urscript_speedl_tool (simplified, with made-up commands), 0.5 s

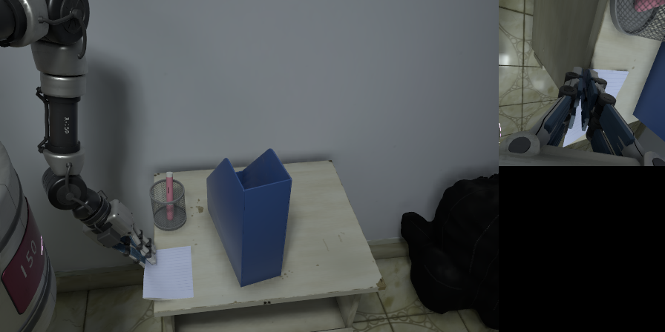R -208 854 682, 49 87 7, 86 -50 13, 7. Camera 872, 2 65 76, 100 -3 0

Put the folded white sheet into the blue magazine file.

speedl(in_tool([0.000, 0.000, 0.001, 0.00, 0.00, 0.00]), a=5)
rq_move(255)
